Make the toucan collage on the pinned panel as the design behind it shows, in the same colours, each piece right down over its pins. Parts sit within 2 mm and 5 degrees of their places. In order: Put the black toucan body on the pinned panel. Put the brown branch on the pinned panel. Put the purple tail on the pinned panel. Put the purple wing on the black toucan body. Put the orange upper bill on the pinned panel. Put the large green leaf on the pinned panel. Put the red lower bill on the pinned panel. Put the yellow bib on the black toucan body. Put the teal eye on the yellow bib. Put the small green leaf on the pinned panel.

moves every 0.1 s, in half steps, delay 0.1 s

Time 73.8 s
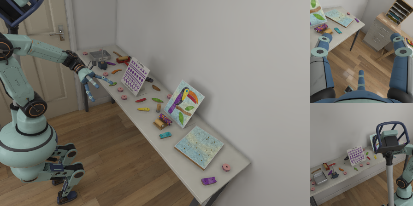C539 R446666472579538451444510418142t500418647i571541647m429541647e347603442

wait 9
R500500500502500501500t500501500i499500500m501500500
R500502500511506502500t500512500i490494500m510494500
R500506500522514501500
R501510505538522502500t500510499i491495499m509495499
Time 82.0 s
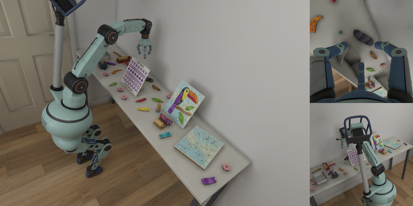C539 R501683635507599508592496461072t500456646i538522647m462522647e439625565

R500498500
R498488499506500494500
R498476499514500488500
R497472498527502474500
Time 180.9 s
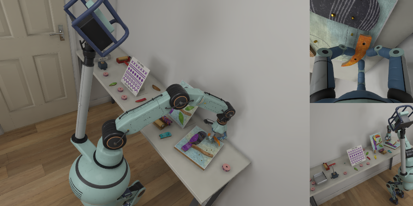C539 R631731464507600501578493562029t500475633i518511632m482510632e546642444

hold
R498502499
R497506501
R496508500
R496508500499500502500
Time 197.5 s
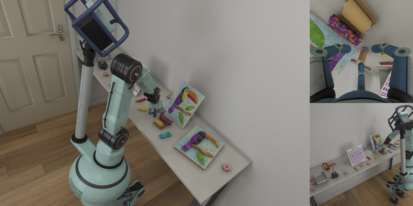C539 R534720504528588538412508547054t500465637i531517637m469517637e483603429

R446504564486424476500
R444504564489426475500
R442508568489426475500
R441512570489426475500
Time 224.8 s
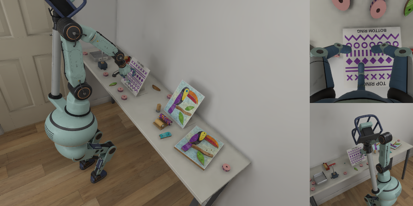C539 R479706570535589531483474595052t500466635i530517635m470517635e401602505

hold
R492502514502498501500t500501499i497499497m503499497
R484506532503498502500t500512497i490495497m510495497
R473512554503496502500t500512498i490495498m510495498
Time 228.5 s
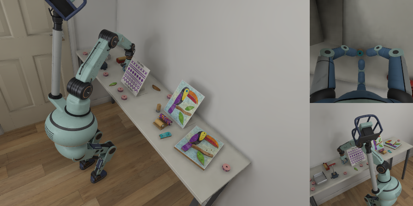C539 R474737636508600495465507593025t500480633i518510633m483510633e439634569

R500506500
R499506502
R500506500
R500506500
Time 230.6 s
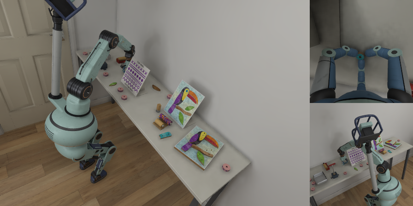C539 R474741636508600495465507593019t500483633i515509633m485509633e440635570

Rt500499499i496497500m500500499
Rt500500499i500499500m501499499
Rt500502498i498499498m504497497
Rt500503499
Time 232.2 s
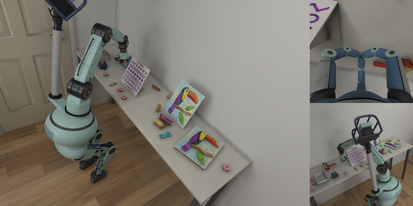C539 R461719636514599509466496594014t500484632i512507632m487508632e429619555

R475486404550508483500
R490496390530512492500
R504500382513516501500
R522502383502518504500
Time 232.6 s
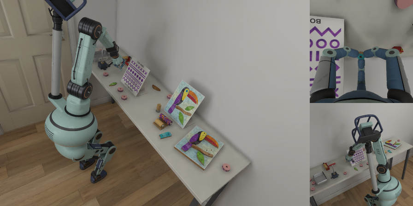C539 R456714617527587540470468590014t500484632i512507632m487508632e420605526

R533504385496520502500
R542504385494522503500
R547502388490522506500
R552500391486524508500
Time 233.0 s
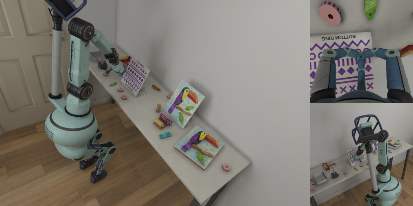C539 R462715591531588537484466593014t500484632i512507632m487508632e413602511

R559500395486524508500
R566502400490522506500
R574502402492522502500
R579502409495522497500
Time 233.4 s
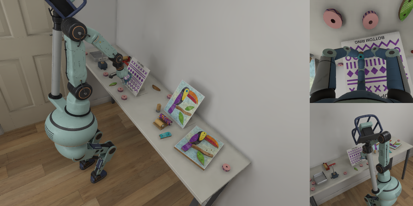C539 R475715568532591525502473596014t500484632i512507632m487508632e406602508

R586504416498520492500
R591504424501518487500
R591504435499516486500
R584506452497512489500
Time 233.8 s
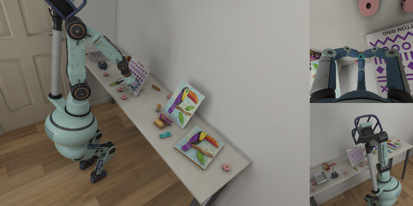C539 R493715550540590520514473595014t500484632i512507632m487508632e407602515

R570506467499508495500
R548504482499506497500
R527502490
R511500497498500499500
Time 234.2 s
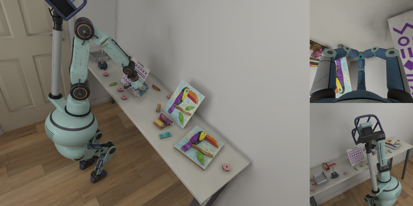C539 R508716542545588516519473594014t500484632i512507632m487508632e416603519

R503502499498500499500
hold
hold
hold
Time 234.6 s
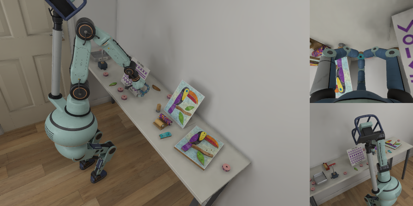C539 R509716542546588515519473594014t500484632i512507632m487508632e417603519

B499497500
B499493500
B498489500
B497485500
B497481500
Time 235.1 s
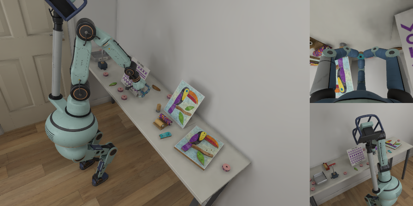C539 R511716540546588515519474594014t500484632i512507632m487508632e419603517

B496477500
Rt500503498m504496498 B496475501
B495472501
B495469500
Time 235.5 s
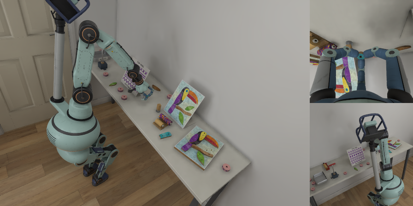C539 R517716532546588515519473594014t500484632i512507632m487508633e425603509

B494467500
R501500498 B494465500
B493463500
B493462500
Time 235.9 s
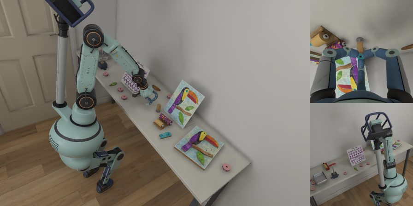C539 R525716520546588515519474594014t500484632i512507632m487507633e433603498

B493462501
B494462501
B494462500
B494463500
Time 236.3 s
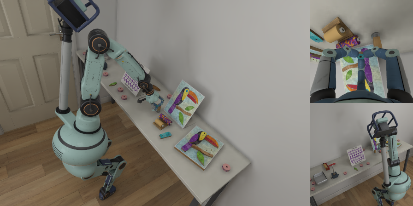C539 R535716507546588515519473594014t500484632i512507632m487507633e443603484

B494464500
B494467500
B494469500
B495470501
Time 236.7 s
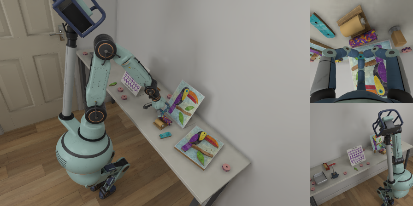C539 R545716494546588515519473594014t500484632i512507632m487507633e453603472

B495473501
B496476500
B496480500
B497483500
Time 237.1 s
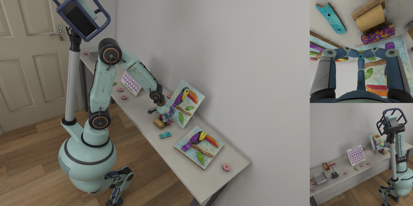C539 R553716484546588515519473595014t500484632i512507632m487507633e460603462

B498487500
B499491500
B499495500
hold
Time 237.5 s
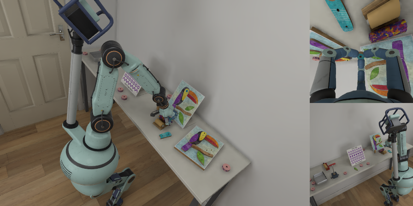C539 R556716480546588516519473595014t500484632i512507632m487507633e464603457

hold
hold
hold
hold
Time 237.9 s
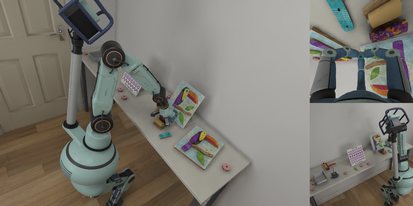C539 R556716479546588515519473595014t500484632i512507632m487507633e464603457

R504500486498502499500
R511500469497504498500
R539500458497508498500
R567500456497514498500
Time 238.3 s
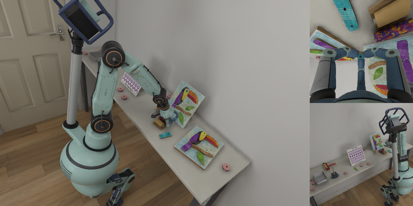C539 R558716475547587513521475594014t500484632i512507632m487507633e465603457

R593502464499518497500
R604500477500522496500
R610500490503522495500
R613500501505522496500
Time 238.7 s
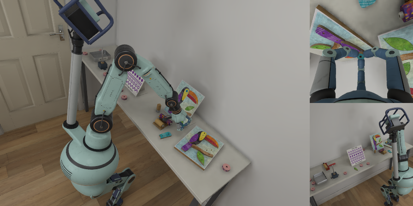C539 R579716468549587506534474591014t500484632i512507632m487507633e478606459

R612500510504522505500
R610502518503522518500
R596506522498520536500
R583510521493516547500
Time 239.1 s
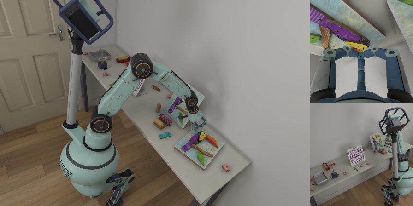C539 R603717471541591501551477583014t500484632i512507632m487507633e498615461

R567518516492512549500t500503499i498497498m505497496
R553530512492510546500
R533532508494506534500
R514524504496502519500
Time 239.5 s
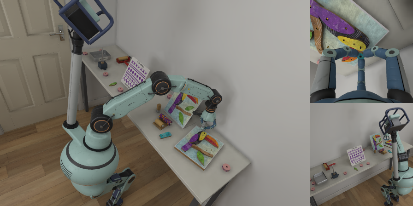C539 R615722474506599492562503579014t500484633i513506632m487507632e525639464

R503512499498500508500
R500504500
hold
hold
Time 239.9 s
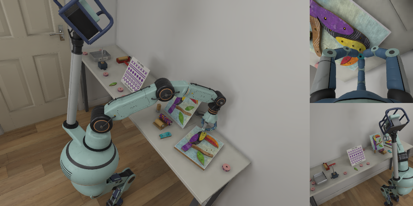C539 R615725474500600490562508578014t500484633i513506632m487507632e531649464

Ri497499498m504496497
hold
hold
R500504500
R501508498
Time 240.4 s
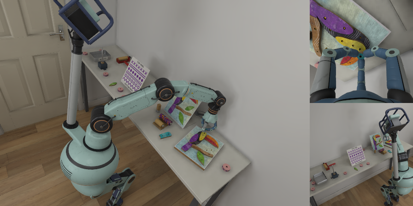C539 R615725474500600490562508578014t500484633i513506632m487507632e531648464

R500508496
R500508496
R499508497
R499510497
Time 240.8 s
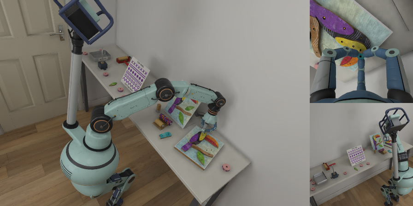C539 R616727473500600490562508578014t500484633i513506632m487507632e531649464

R502508497
R502508497502500501500
R501508498
R498510499t500504498m503496498
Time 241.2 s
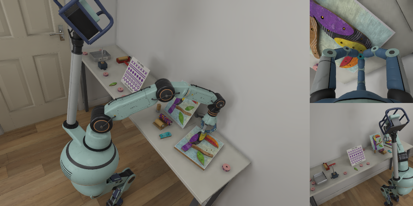C539 R616728473500600491562507578014t500484633i513506632m487507632e532649464

R498510499
R500508500
R500508500
R500508500
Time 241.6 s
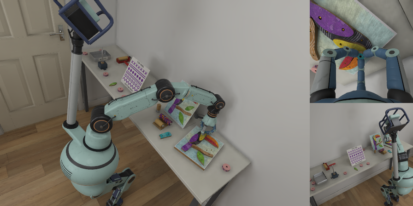C539 R616730473499600491562507578014t500484633i513506632m487507633e532650464

R500506500
R500506500
hold
hold
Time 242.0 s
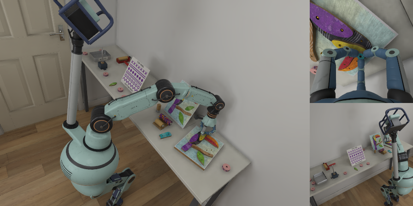C539 R616732473499600491562507578014t500484633i513506632m487507633e532650464

Ri497499499
R500500500t500502499i499500499m502498499
Rt500499500i501500500m499500500
R500498500t500497500i502501500m498501500
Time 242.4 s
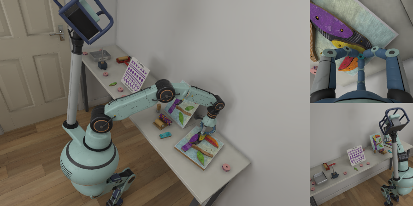C539 R616732473499600491562507578014t500484633i513507632m487507633e532650464

Rt500495500i504502500m496502500
R500496500t500489499i510506500m490506499
R500492500t500488501i512507501m489507500
R500480500i509506501
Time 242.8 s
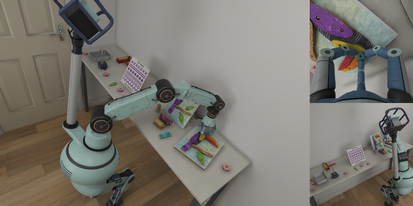C539 R616731473499600491562507578026t500478633i517509632m482509633e532650464

R500462500t500496500
R500434500t500499499
R502408501
R500390500
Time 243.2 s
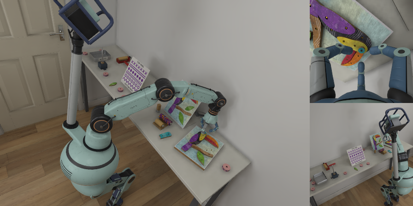C539 R616725473499600491562507578044t500469633i526515633m474515633e531648463

R499380502
R495380504501502498500
R491382507501502494500
R486406508503502483500
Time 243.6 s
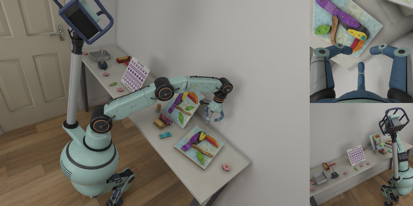C539 R615697473500600492562506578045t500469632i526515633m474515633e530646462

R481426512506504471500
R476434514508504463500
R465440521512504456500
R451452529516506449500
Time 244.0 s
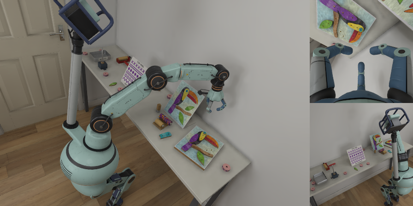C539 R612679475520598495564491576045t500469632i526515633m474515633e515628462

R437458537519508451500
R418464549521512468500
R408474562521514487500
R403482566522516501500
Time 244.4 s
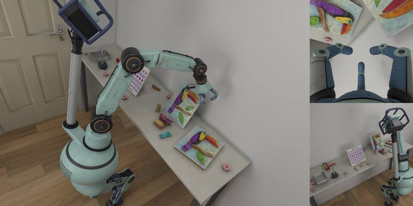C539 R602670482549587505560463570045t500469632i526515633m474515633e484608461

R403486566523518509500
R401490570523518511500
R402494568522520513500
R402496568524520514500
